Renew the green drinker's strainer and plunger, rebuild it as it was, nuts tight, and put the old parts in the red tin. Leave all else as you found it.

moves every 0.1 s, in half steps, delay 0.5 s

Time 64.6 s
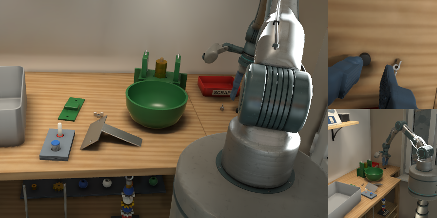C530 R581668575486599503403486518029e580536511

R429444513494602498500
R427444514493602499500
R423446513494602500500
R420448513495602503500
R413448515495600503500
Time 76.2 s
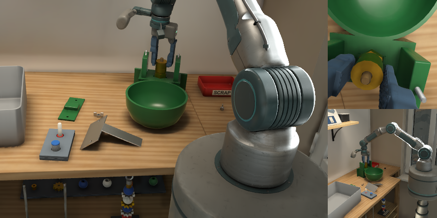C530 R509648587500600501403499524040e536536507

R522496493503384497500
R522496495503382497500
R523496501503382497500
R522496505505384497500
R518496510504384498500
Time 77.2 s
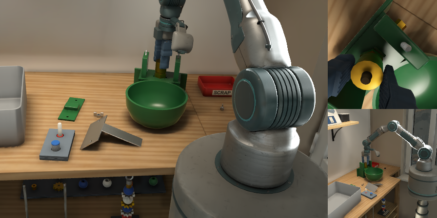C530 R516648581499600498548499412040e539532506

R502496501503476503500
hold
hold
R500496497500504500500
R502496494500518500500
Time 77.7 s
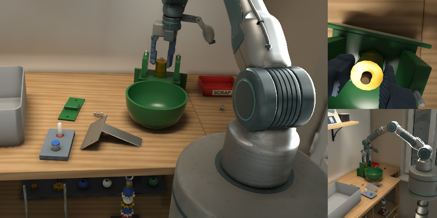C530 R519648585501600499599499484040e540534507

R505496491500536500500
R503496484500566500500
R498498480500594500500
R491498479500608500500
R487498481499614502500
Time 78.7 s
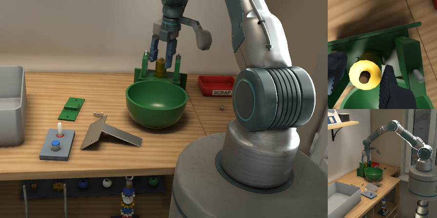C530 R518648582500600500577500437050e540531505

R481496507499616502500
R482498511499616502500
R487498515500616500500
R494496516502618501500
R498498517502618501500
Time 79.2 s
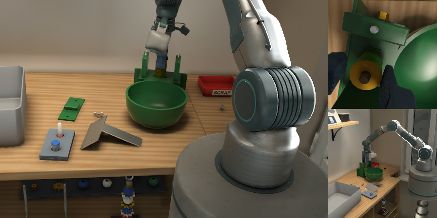C530 R513648580500600500489500401050e537531505

R504496520502616501500
R507496519500616500500
R511496518502616501500
R514498515502616501500
R518496510502612501500
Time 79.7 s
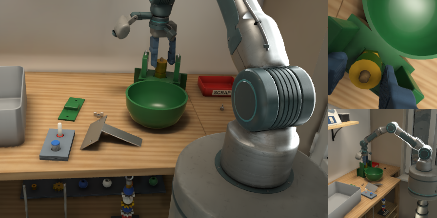C530 R508648584500600500403500475050e535535507

R519496506500604500500
R517496502500578500500
R511498499500548500481
R505498497500522500500
hold
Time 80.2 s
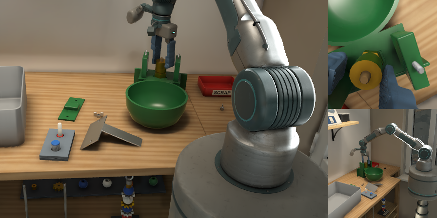C530 R510648590500600500434500575050e536539509

hold
hold
hold
hold
R500496497500484500500
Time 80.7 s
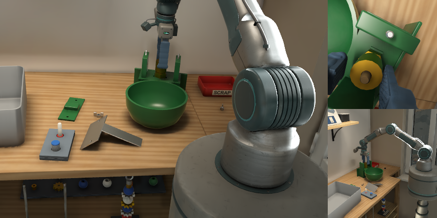C530 R513648591500600500491500600045e538539510

R497496495502464501500
R491496492503434500500
R488496490501408498500
R486496485502392501500
R489496482500386503500
R494496479499384502500
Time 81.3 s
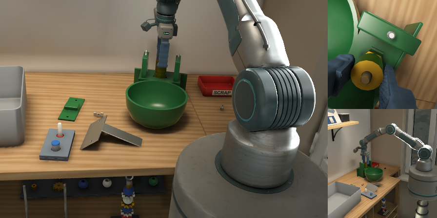C530 R513648591500600500486500599040e538539510

R495496478500384500500
R501496477500384500500
R505496478499382502500
R510496479498384499500
R514496480498384499500
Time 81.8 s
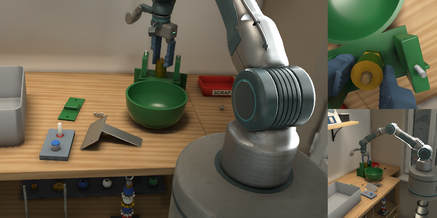C530 R510648588501600500416500555040e536538509

R519496484498384499500
R520496489500384497500
R522496493500384497500
R522496495501382498500
R523496501503382497500
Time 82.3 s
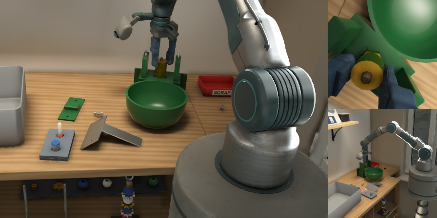C530 R509648584500600501409500459040e536533506

R522496505503384497500
R518496510504384498500
R515496513504384498500
R513496516504388498500
R508496515506398500500
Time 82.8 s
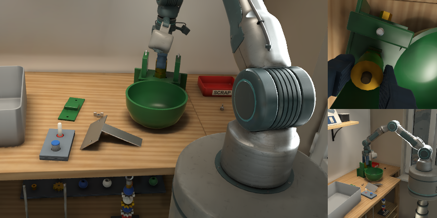C530 R514648581499600499506499400040e539531505

R505496512504422501500
R502496507504450501500
R502496501503476500500
R501496498502494501500
R501496498
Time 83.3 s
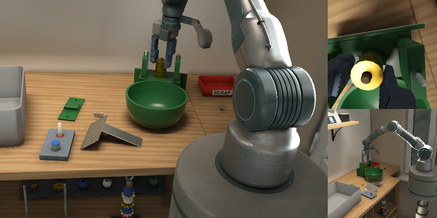C530 R518648583500600498591499459040e540533507

hold
R501496498502500501510
R501496498502500501509
hold
hold
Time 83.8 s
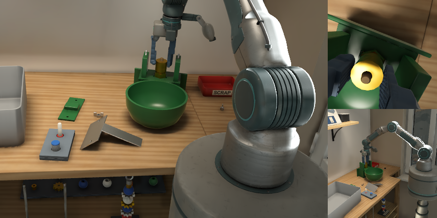C530 R519648586501600499600499500040e540534507

R501496496500504500500
R502496494500516500500
R503496490500534500500
R503498484499566502500
R498498480499594502500
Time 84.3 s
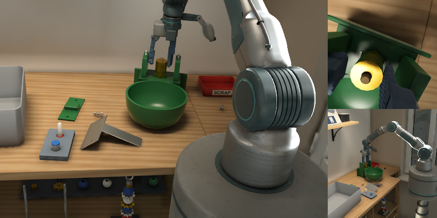C530 R519648586500600500600500500049e540534507

R491498479500608500500
R487496481500614500500
R485496484499616502500
R481496489499618502500
R480498493499618502500
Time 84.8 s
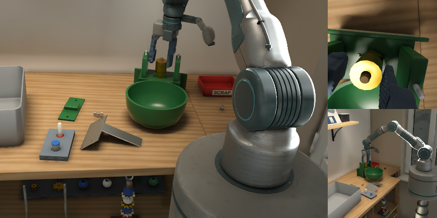C530 R519648584500600500593500463049e541532506

R480498499499616502500
R482496503499616502500
R482496506499616502500
R484498510499616502500
R487498515500616500500
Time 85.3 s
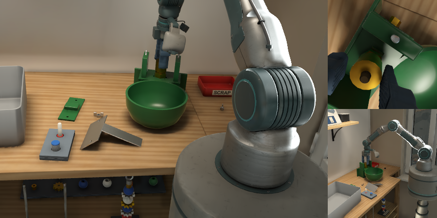C530 R515648580500600500522500402049e539530504

R494498519500616500500
R499498520502618501500
R503496518502618501500
R506496518502616501500
R511498518502616501500
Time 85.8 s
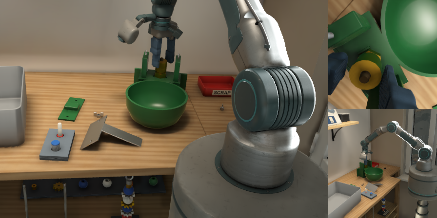C530 R509648582500600499416500445049e536533506

R515498516500616500500
R518496510500612500500
R519496506500602500500
R516496500502578501500
R513496498502550501482
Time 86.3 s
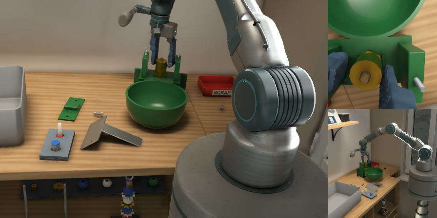C530 R509648588500600500413500550049e535538508

R505496497500524500500
R503496497
hold
R500498497501496498500
R498498496501484498500
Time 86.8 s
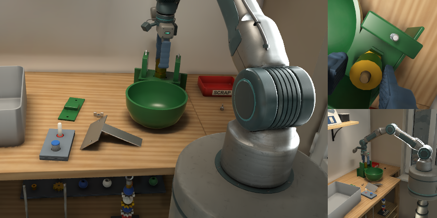C530 R513648591500600500485500599049e538539510

R495498496500466500500
R491498492500438500500
R488498490500412500500
R488498487500396500500
R489498482502390501500
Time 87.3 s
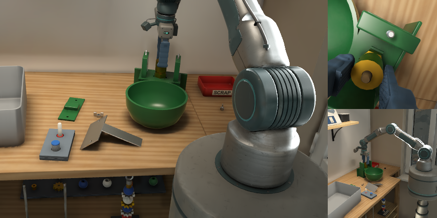C530 R513648591500600500489500599040e538539510

R491498479500388500500
R495498478500388500500
R501498477499388502500
R504498477500388500500
R508498478500388500500
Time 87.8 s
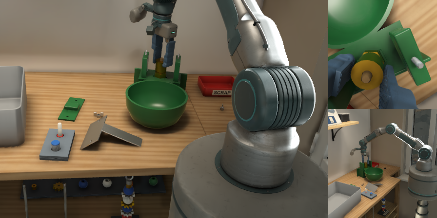C530 R510648589500600500425500566040e536538509

R513498479498388499500
R517498483498388499500
R520498486500388497500
R522498490500386497500
R524498494500388497500
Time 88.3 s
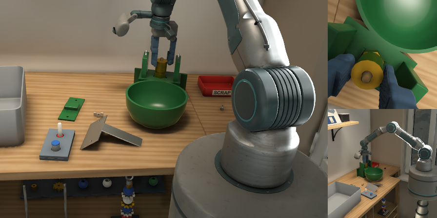C530 R509648584500600501406500466040e536534506

R523498498503388497500
R521498503503388497500
R520498507503388497500
R519498511504388498500
R515498513504392498500
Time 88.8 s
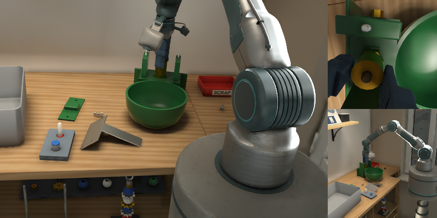C530 R513647581499600499484499401040e538531505

R511498515506402500500
R507498511504426501500
R505496507503452500500
R503494505503468500500
R502492504503474500500
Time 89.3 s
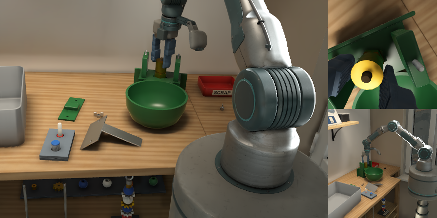C530 R518647582500600498578499438040e540532506

R502490504503478500500
R500490503502480501500
R502492501502488501500
hold
hold
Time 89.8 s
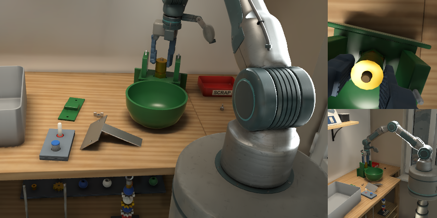C530 R519647585500600499599500488040e541533507

R501482498
R501466498
R501444498
R501426496
R492408493500504500500
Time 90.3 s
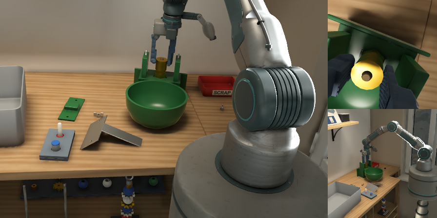C530 R519647585500600500600500500040e541533507

R480406486498512499500
R450432475497530500500
R421472464499548502500
R410516457500560500500
R410544457499566502500
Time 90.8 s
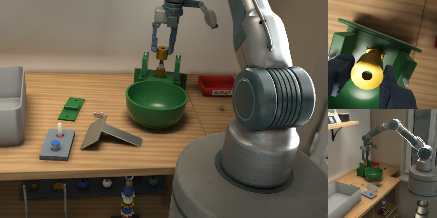C530 R519634586500600500600500499040e542528503

R418562461499572502500
R422570462499576502500
R425574462500578503500
R429576463500578503500
R432580466499574502500
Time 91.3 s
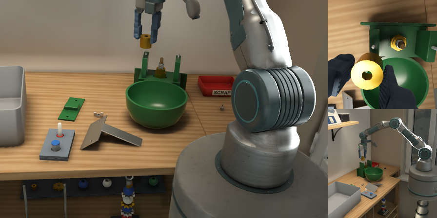C530 R501626578501600500592499460040e535523497

R435584468499570502500
R443590472500564503500
R451592474502556501500
R466590481502536501500
R479580487500518503500
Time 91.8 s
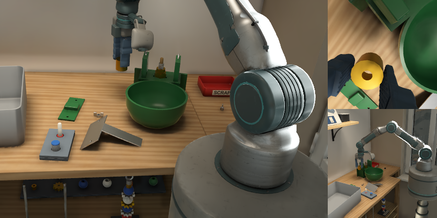C530 R482644569501600500549500413040e522531498

R492558493
R500534497502502501500
R504512498
R501502498500500500510
R501500498500500500509
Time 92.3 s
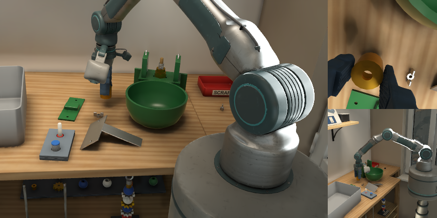C530 R466672562501600500497500400040e510547501

hold
hold
hold
hold
R502484494
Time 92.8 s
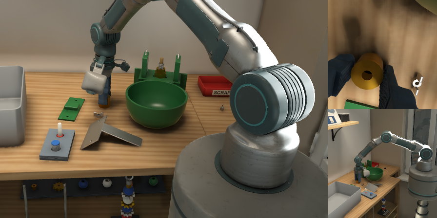C530 R465679562500600500494500400044e508553503

R502466491
R502436494500502500500
R505412497500508500500
R511396502500528500500
R518392507500550500482
R530396515497566500500
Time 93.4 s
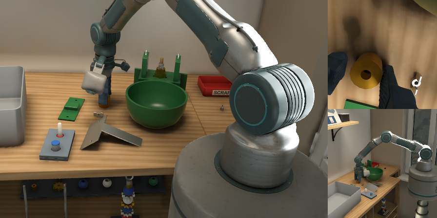C530 R465678562500600500495500400049e508552502

R541402520497574500500
R556412527500580500500
R568422534500584500500
R580438539500584500500
R586454544498582499500
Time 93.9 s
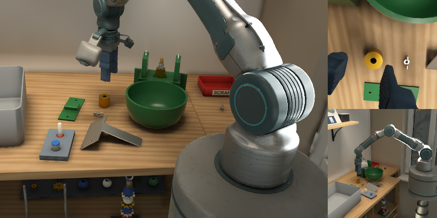C530 R468653563500600500468500405049e513538497

R592466547498576499500
R593474548500570500500
R590486546500554500500
R581498541501538498500
R556512527501520498500
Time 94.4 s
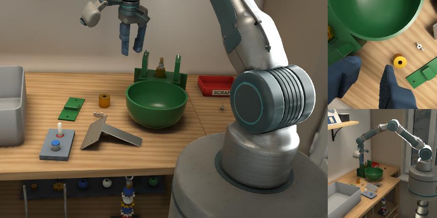C530 R485633572500600500411500455031e525527496

R529518512
R510512501
hold
hold
hold
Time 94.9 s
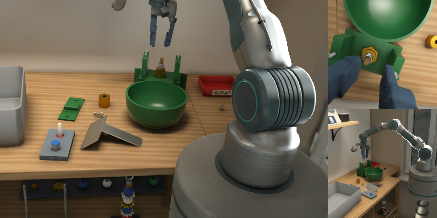C530 R508629585500600499400500505031e536528501

R501508498
R501520498
R503538497
R504550498500502500500
R505556497
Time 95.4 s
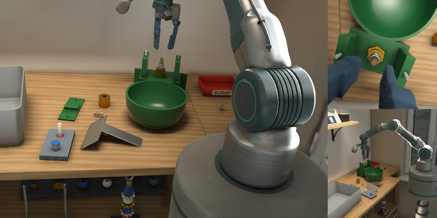C530 R510632586500600500400500506031e538529503

R505552497
R507536498
R508522497
R507510495
hold
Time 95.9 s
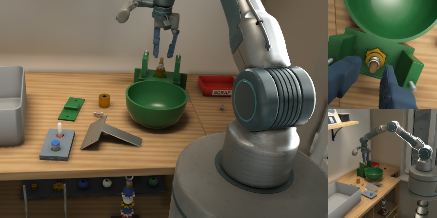C530 R510642586500600499400500506031e537532505

R503498497
R503498500502500501482
hold
R503496497500500500500
hold
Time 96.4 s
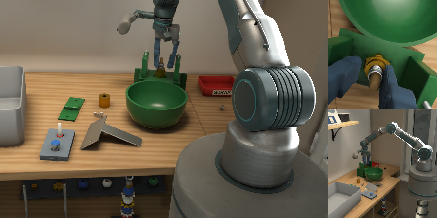C530 R512650586500600500400500506031e537536508

hold
R501496498500500500492
R501496498500500500492
hold
hold
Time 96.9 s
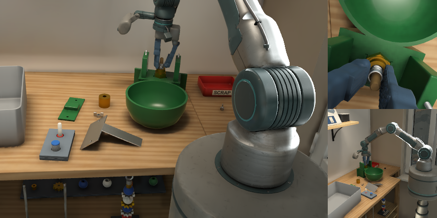C530 R512650586500600500400500506019e537536508

R501486496
R503470497
R503448497
R504430495
R515418492
R534418487500504500500
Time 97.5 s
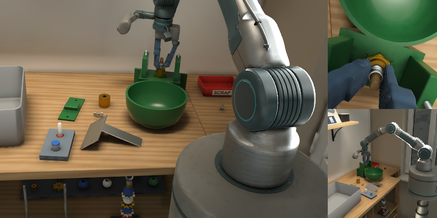C530 R512650586500600500400500506018e537536508

R566446475500512500500
R592478466500520500500
R602508464500524500500
R602524464498528499500
R599536464498530499500
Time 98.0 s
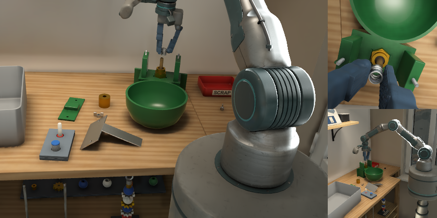C530 R514634585500600500400500507018e539529503

R597540464500532500500
R594544464500534500500
R592550466500534497500
R590558466500534497500
R584564467500532500500
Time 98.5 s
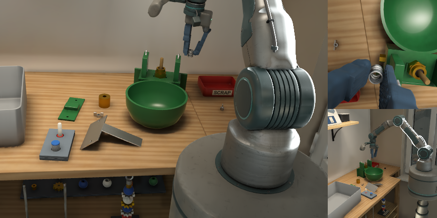C530 R538633577499600500404499528018e550518497

R579570470500530500500
R570578473500528497500
R556588477500526497500
R544592482501522498500
R529588488501514498500
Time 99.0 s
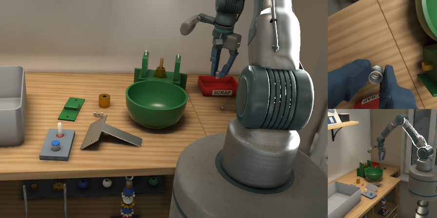C530 R563648568499600500417500556018e562518498

R516576490
R507552495
R501530498
R498514499
hold
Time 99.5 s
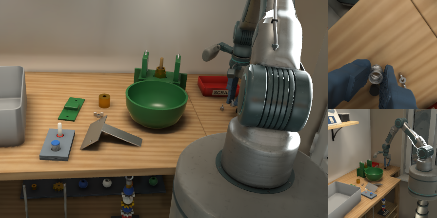C530 R579671562500600500433500574018e572528506

R500500497
hold
hold
R500500497500500500513
hold
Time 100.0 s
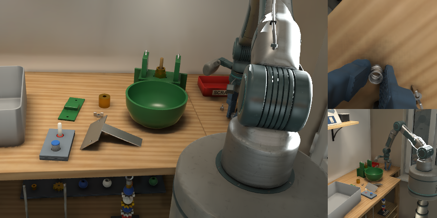C530 R580682562500600500434500575018e574537512

hold
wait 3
R498488499
R496474502
R489450504
R479424509
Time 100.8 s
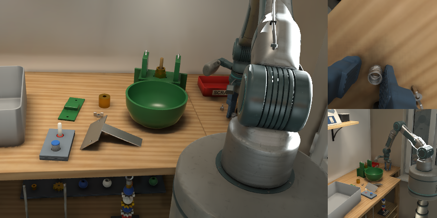C530 R580683562500600500434500575031e574537512

R463408513500494500500
R445408518500484500500
R429414521499474502496
R422420523499470502500
R420424526500468500500
